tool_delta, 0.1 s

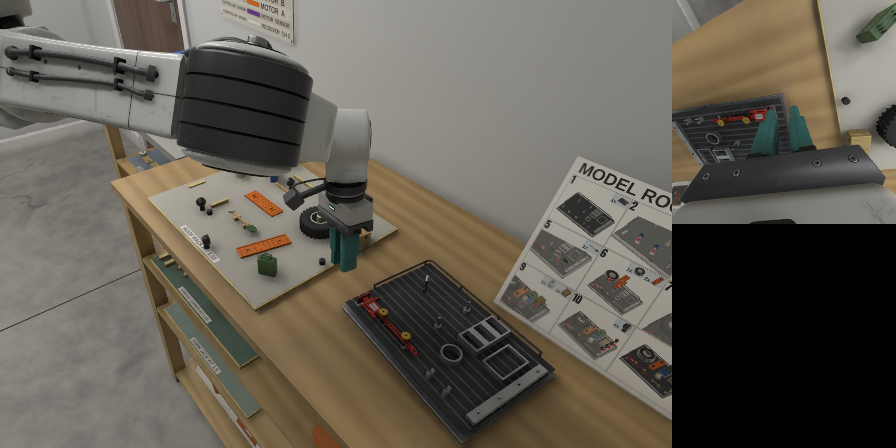R 31 542 615, 2 99 -15, -53 14 84, 19. Base. Camera 649, 2 60 80, 100 -3 0

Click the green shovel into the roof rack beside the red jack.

R511571492506505454500 B500500500
